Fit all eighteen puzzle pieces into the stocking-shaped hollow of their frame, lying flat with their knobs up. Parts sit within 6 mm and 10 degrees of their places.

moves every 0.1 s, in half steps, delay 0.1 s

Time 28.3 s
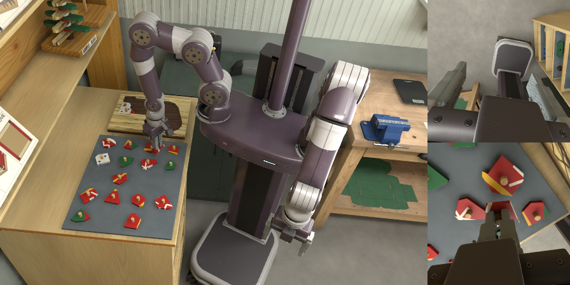C546 R462769503500600499548501588011e462640504 L568727371500600500411500545094e587619413

R458498618504420500500
R458498622504418502500e525508575
R456496624502420500500e529512565 Le498496498
R454494624500420500500
R458496624502420502500
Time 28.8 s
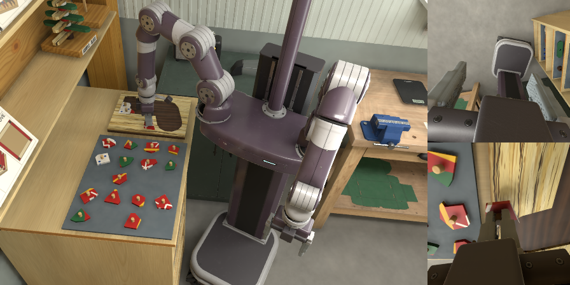C546 R450769535500600499474501597011e467643525 L568727371500600500411500545094e586618413

R458498624504420502500
R458498622504418500500
R458498622504420500500
R460500618502422502500
R467504597502436502500
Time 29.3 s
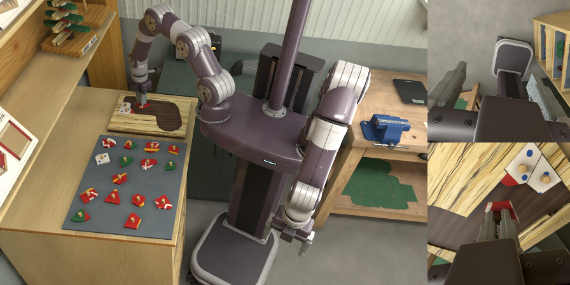C546 R438769568500600499415501553011e468654540 L567727371500600500411500545094e586618413

R477512571504454502500
R486526543504470502500
R495536522502486500500
R498524508502494500500
hold
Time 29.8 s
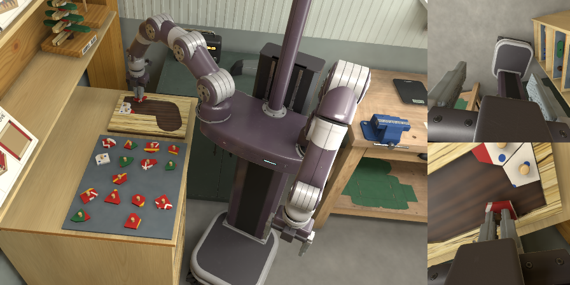C546 R434776578500600500405500531011e467665545 L568727371500600500411500545094e586618413

R502498498
hold
hold
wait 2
R500498498
hold
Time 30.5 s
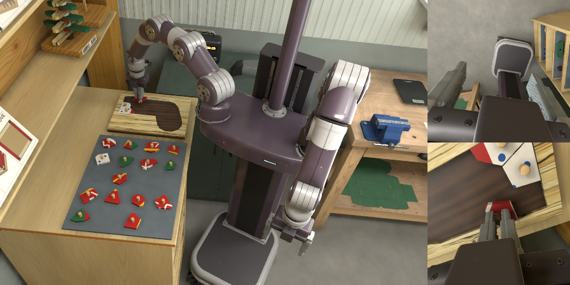C546 R434776578500600500405500530011e467665545 L568727371500600500411500545094e586618413

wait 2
R502500498
R502504496
R502506496
R502508498
R504508500
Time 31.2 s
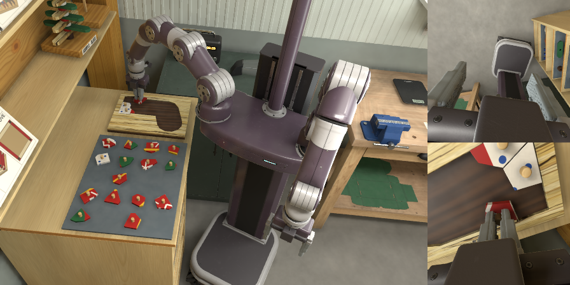C546 R434778578500600500405500530011e466666545 L568727371500600500411500545094e586618413

R506506502
R506504502
R504502500
hold
hold
R502500498500500500514
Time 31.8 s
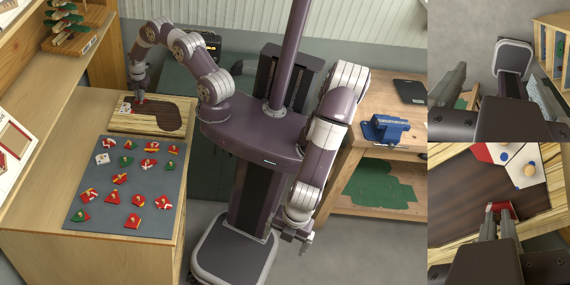C546 R435779578500600500405500530011e467667546 L568727371500600500411500545094e586618413

hold
hold
hold
R502486500
R500468498
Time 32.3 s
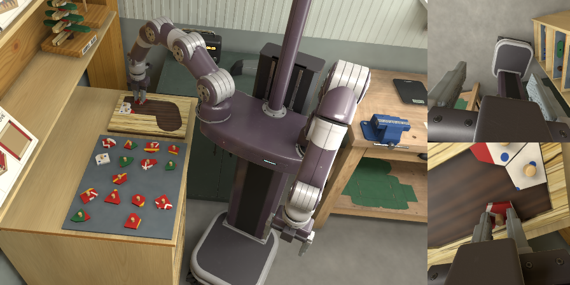C546 R435778578500600500405500530025e467667546 L568727371500600500411500545094e586618413

R497456482
R492454460
R483464429
R473482395
R468494374498498500500
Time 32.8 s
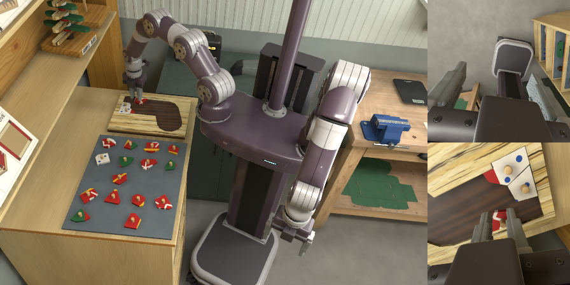C546 R431769563500600501405500530025e464655536 L568727371500600500411500545094e586618413

R466498368
R466498366498498500500
R466498366
R468498368498498500500
R466498370
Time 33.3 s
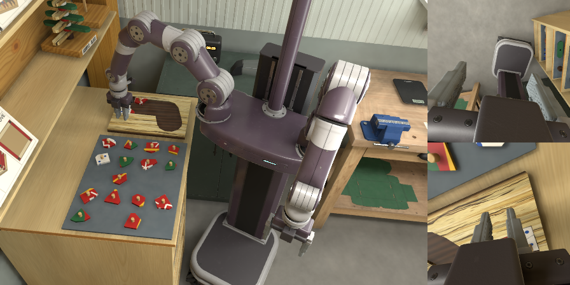C546 R422769528500600501404500529025e455650515 L568727371500600500411500545094e586618413

R466498370498498500500
R468500368
R470500374498498502500
R473502393
R478506417
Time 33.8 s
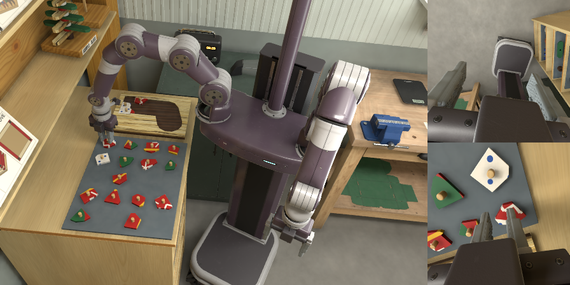C546 R413769495500600501404500527025e450651493 L567728371500600500411500545094e586618413

R485510441
R494508466
R497502488
R500500498498498500500
hold
